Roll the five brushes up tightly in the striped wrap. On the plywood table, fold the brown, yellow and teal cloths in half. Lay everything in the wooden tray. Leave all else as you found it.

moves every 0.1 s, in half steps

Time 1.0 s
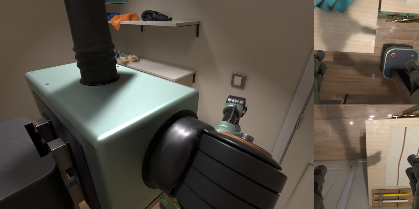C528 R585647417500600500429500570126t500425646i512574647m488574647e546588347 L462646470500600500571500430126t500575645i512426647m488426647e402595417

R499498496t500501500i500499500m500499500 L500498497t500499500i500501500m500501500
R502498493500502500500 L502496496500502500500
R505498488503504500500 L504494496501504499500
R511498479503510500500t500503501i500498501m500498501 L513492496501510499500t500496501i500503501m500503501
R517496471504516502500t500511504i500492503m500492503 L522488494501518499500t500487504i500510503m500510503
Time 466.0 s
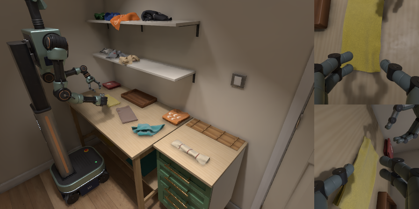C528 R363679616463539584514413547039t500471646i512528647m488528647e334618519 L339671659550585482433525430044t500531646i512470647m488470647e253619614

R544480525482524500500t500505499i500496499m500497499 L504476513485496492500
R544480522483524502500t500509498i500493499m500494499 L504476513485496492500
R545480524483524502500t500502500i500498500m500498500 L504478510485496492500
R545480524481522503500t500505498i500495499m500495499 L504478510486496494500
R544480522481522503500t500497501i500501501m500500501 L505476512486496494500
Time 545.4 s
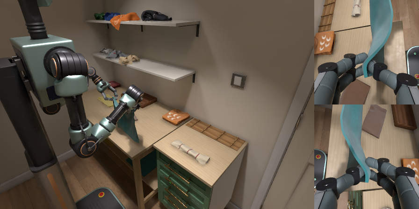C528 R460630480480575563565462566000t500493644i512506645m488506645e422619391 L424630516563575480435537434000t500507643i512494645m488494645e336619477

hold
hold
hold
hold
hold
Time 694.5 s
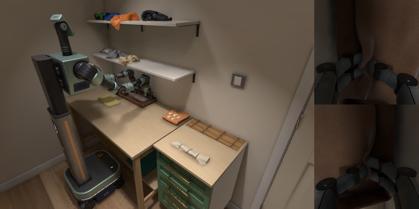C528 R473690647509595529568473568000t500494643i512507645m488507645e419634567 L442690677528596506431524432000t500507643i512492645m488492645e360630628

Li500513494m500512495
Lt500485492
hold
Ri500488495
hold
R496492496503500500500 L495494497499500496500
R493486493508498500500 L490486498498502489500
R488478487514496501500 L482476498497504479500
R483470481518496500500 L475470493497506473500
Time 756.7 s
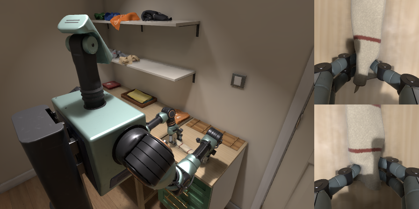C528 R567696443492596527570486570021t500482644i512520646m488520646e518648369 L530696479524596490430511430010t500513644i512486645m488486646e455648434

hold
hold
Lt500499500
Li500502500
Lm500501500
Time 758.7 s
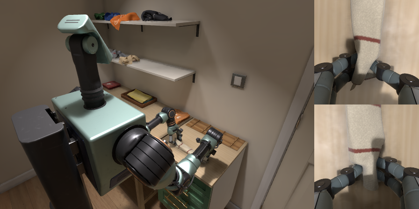C528 R567696443492596527570486570015t500485644i512517645m488517645e518648369 L530696479524597490430510430007t500511644i512487646m488488645e455648434

Ri500497499 Lt500497499i500504499m500502500
Rm500498500 Lt500496499i500505499m500503500
Rt500500501i500499500 Lt500495498m500504499
Lt500494498i500506498
Ri500499500 Lt500493497i500507497m500505498
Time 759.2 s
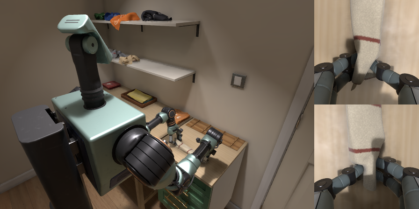C528 R567696443492596527570486570011t500487644i512516645m488515645e518648369 L530696479524597490430510430007t500511644i512487646m488489646e455648434

Rt500501499i500498500m500499500 Lt500492497i500508497m500506498
Rt500502499
Lt500491497i500509497m500506498
Rt500502500i500498500m500499500 Lt500490496i500510497m500507498
Ri500497500m500498500 Lt500489495i500511496m500507497
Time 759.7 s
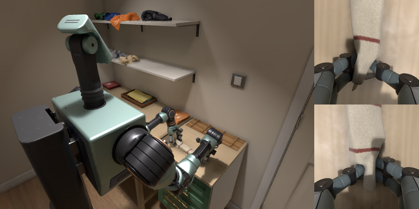C528 R567696443492596527570486570008t500488644i512514645m488514645e518648369 L530696479524597490429510430006t500511644i512487646m488490645e455648434

Rt500502500 Lt500488495m500508497
Ri500497500m500498500 Li500512496m500508497
Rt500502500m500498500 Li500512495
Rt500502500i500497500m500498500
Rm500498500 Lm500508497
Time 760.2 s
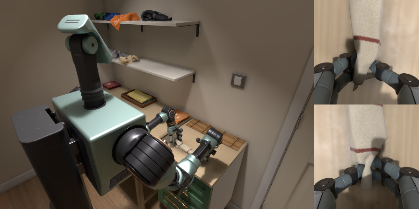C528 R567696443492596527570486570004t500491644i512512646m488511645e518648369 L530696479524597490429510430005t500510644i512487647m488491645e455648434

Rt500503499i500497499m500498500 Lt500488495
Ri500497499m500498500
R499496499t500503499 L499498499
R499494499m500498500 L499496499t500491496i500511496m500505498
R499492499 L499492499
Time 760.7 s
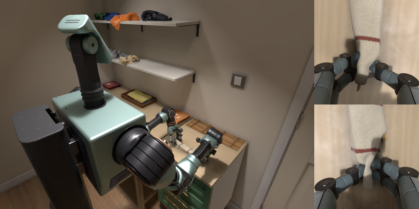C528 R567696443492596527570487570001t500492643i512510645m488510645e518648369 L529696479524597490429510430003t500509644i512486647m488493645e455648434

R499488499i500497500 L499488499500500497500t500495498i500508497m500501499
R499484499501500501500m500498499 L499486499t500498499i500506498m500499500
R499484499 L499486499499500499500t500498499
R500486497501500501500t500503499m500498499 L499486499t500497499i500506498m500499501
R500486500 L499484501499500499500i500506498
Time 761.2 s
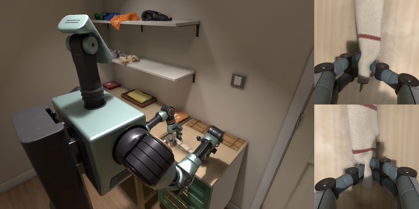C528 R567693443491596527570487570000t500492643i512509646m488509645e518648369 L529693479525596489430511430002t500509644i512488646m488492645e455648434

R500484500501500501500 L499484501
R499484499 L499484499499500499500m500501500
R499486496i500497499m500498500 L499484499t500497499i500504499
R499486499503500500500 L499486499499500499500
R499490499 L499490499
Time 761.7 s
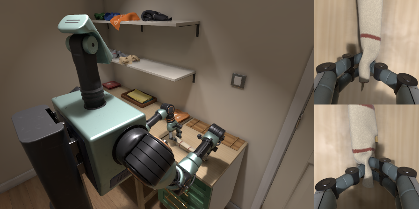C528 R567689443490595529570486570000t500492643i512509646m488509646e519648369 L529689479527596488430511430000t500507643i512491645m488492645e455648435

R499494499 L499492499i500503499m500502499
hold
R499496499t500503499
hold
Lm500501500
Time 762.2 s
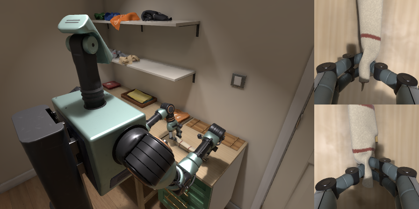C528 R567689443490595529570486570000t500492644i512509646m488509646e519648369 L529689479527596488430511430000t500507643i512492645m488493645e455648435

Rm500497499
hold
hold
R497496500 L499496499
R497492500 L499494499
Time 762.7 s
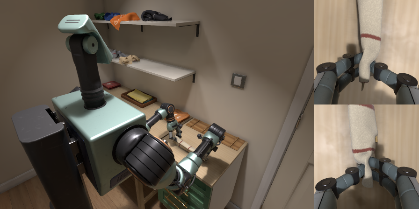C528 R567689443490595529570486570000t500492644i512509646m488509646e519648369 L529689479527596488430511430000t500507643i512492645m488493645e455648435

R499488499501500501500 L499488499499500499500
R499486499t500504499 L499484499
R499484499 L499484499
R497482500i500497499 L499484499499500499500
R497484500501498501500i500496499 L499484499
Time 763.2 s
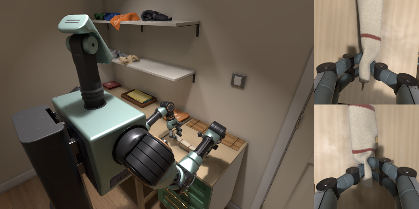C528 R567685443489595529570486570000t500493644i512509646m488509646e519648369 L530685479528595487430511429000t500507643i512492645m488493645e455648435

R499484499 L499484499
R499482499501500501500m500497499 L499484499499500499500
R499482499 L499484499
R497484500501500501500 L499482499
R497484500 L499482499499502499500
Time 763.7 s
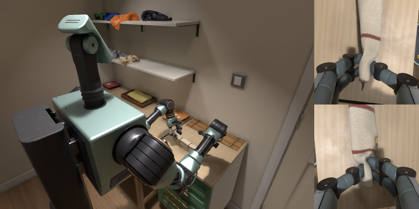C528 R567681443488594530570487570000t500493644i512509646m488509646e520647370 L530681479529595486430511430000t500507643i512492645m488493645e455647436

R499484499 L499484499
R499484499501500501500 L499484499
R499488499 L500486497
R499492499 L500492497
L499496499
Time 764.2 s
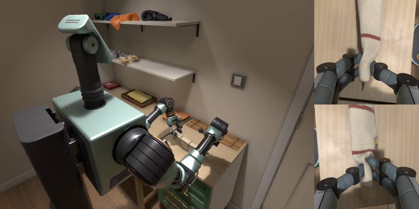C528 R567678443487594531570487570000t500492644i512509646m488509646e521647370 L530678479529595486429511430000t500507643i512492645m488493645e456646436

hold
hold
hold
Rt500506498i500495498m500496499 Lt500496499i500504499m500503499
Rt500508497i500494497m500494498 Lt500494497i500506498m500504498
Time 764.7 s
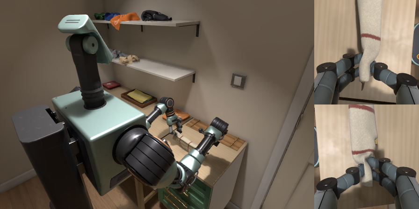C528 R567678443487594531570487570000t500493644i512509646m488509646e521646370 L530678479529595486429511430000t500507644i512492646m488493645e456646437

Ri500493497
Rt500508496m500493497 Lt500493497m500505498
hold
hold
hold
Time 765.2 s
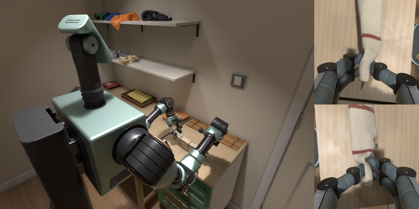C528 R567678443487594531570487570000t500493644i512509646m488508646e521646370 L530678479529595486429511430000t500506644i512492645m488493645e456646437

Li500506498
hold
hold
hold
hold
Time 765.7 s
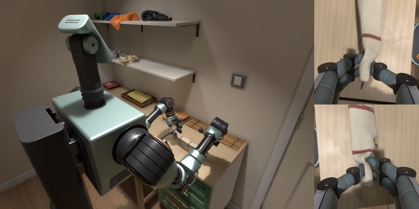C528 R567678443487594531570487570000t500493644i512509646m488508646e521646370 L530678479529595486429511430000t500507644i512493646m488493645e456646437

hold
hold
hold
hold
hold
hold
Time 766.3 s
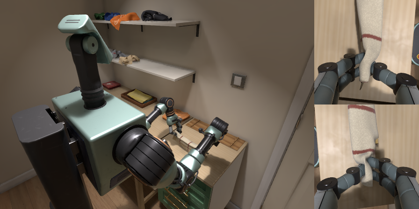C528 R567678443487594531570487570000t500493644i512509646m488508646e521646370 L530678479529595486429511430000t500506644i512493646m488493645e456646437

hold
hold
hold
hold
hold
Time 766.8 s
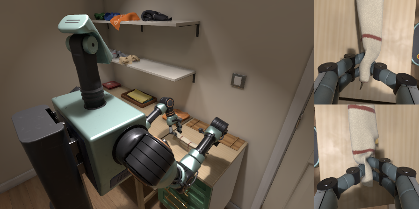C528 R567678443487594531570487570000t500493644i512509646m488508646e521646370 L530678479529595486429511430000t500506644i512493646m488493645e456646437

hold
hold
hold
hold
hold
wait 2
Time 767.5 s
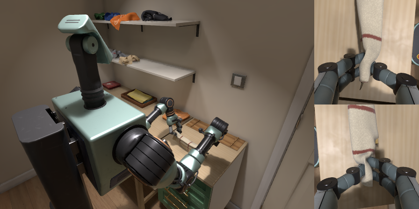C528 R567678443487594531570487570000t500493644i512509646m488508646e521646370 L530678479529595486429511430000t500506644i512493646m488493645e456646437

hold
hold
hold
hold
hold
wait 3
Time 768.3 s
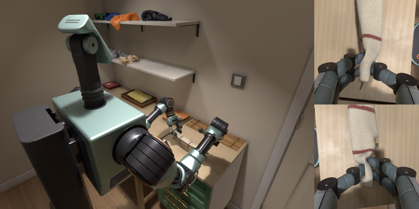C528 R567678443487594531570487570000t500493644i512509646m488508646e521646370 L530678479529595486429511430000t500506644i512493646m488493645e456646437

hold
B500501500
B500503500
B500505500
B500507500
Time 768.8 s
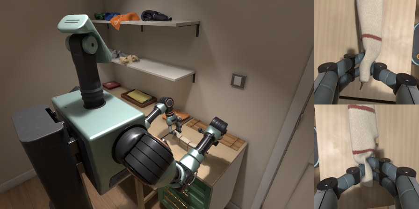C528 R566678444487594531570487570000t500493644i512509646m488508646e520646371 L529678480529595486429511430000t500506644i512493646m488493645e455646437

B500508500
B500509500
B500509500
B500509500
B500510500
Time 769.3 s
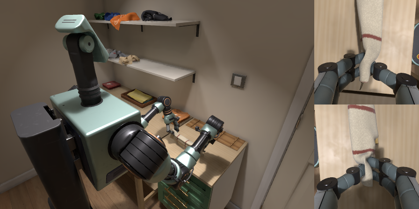C528 R562678447487594531570487570000t500493644i512509646m488508646e517646374 L525678484529595486429511430000t500506644i512493646m488493645e452646441

B499510500
B499510500
B500510500
B500509500
B500507500
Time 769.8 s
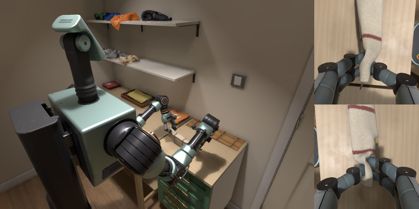C528 R558678451487594531570487570000t500493644i512509646m488508646e513646378 L521678487529595486429511430000t500506644i512493646m488493645e448646444

B500506500
B500505500
B500503500
hold
B500501500
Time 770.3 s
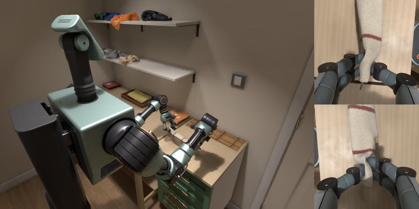C528 R557678452487594531570487570000t500493644i512509646m488508646e512646380 L520678489529595486429511430000t500506644i512493646m488493645e447646446

B500502500
B500503500
B500504500
B500506500
B500507500
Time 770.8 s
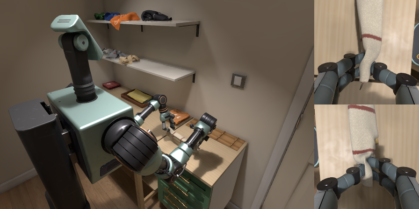C528 R556678454487594531570487570000t500493644i512509646m488508646e510646381 L519678490529595486429511430000t500506644i512493646m488493645e445646447

B500508500
B500509500
B500510500
B500510500
B499510500
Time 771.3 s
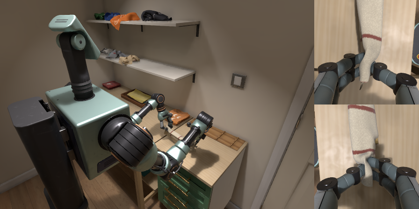C528 R552678458487594531570487570000t500493644i512509646m488508646e507646385 L515678494529595486429511430000t500506644i512493646m488493645e442646451

B499510500
B500510500
B500510500
B500509501
B500508501
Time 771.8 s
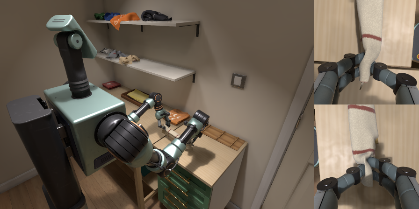C528 R548678462487594531570487570000t500493644i512509646m488508646e503646388 L511678498529595486430511430000t500506644i512493646m488493645e438646455

B500507500
B500506499
B500505500
B500503500
B500502500
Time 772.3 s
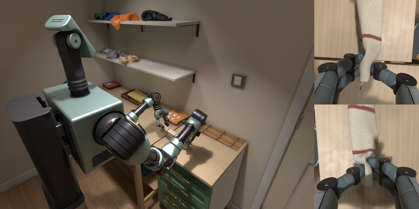C528 R546678463487594531570487570000t500493644i512509646m488508646e501646390 L509678500529595486430511430000t500506644i512493646m488493645e436646457

hold
B500501500
B500502500
B500504500
B500506500
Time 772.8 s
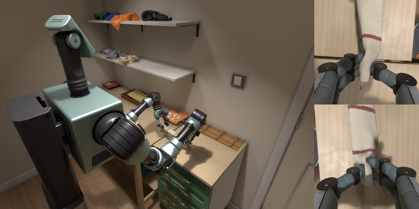C528 R546678464487594531570487570000t500493644i512509646m488508646e500646391 L509678500529595486430511430000t500506644i512493646m488493645e435646458

B500508500
B500508500
B500509500
B500510500
B499510500
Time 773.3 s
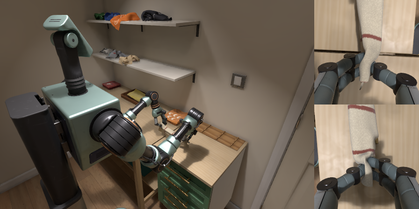C528 R543678467487594531570487570000t500493644i512509646m488508646e497646395 L506678504529595486430511430000t500506644i512493646m488493645e432646461

B499510500
B500510500
B500510500
B500509500
B500508500
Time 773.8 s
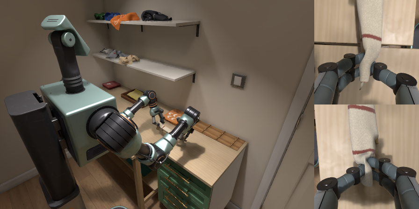C528 R538678472487594531570487570000t500493644i512509646m488508646e493646398 L501678508529595486430511430000t500506644i512493646m488493645e428646465

B500508500
B500506500
B500505500
B500504500
hold
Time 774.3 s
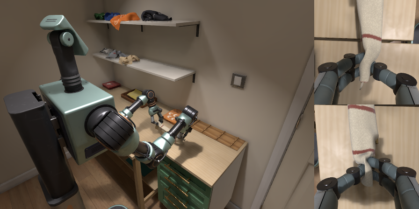C528 R536678474487594531570487570000t500493644i512509646m488508646e491646401 L499678510529595486430511430000t500506644i512493646m488493645e426646467

hold
B500501501
B500503500
B500504500
B500506500
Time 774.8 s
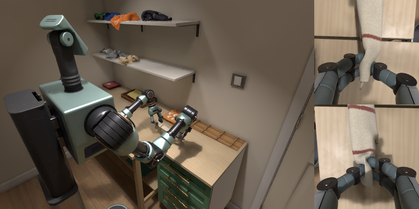C528 R535678475487594531570487570000t500493644i512509646m488508646e490646401 L498678511529595486430511430000t500506644i512493646m488493645e425646468

B500507500
B500508500
B500509500
B500510500
B500510500
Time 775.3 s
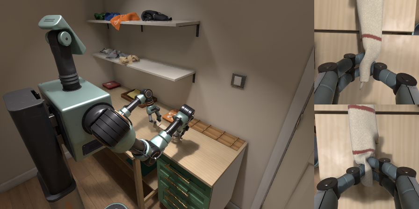C528 R532678478487594531570487570000t500493644i512509646m488508646e487646405 L495678514529595486430511430000t500506644i512493646m488493645e422646471

B499510500
B499510500
B500510500
B500510500
B500509500
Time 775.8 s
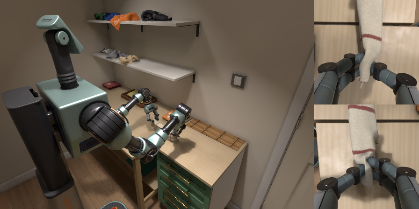C528 R528678481487594531570487570000t500493644i512509646m488508646e483646408 L491678518529595486430511430000t500506644i512493646m488493645e418646475

B500508500
B500506500
B500505500
B500503500
B500502500
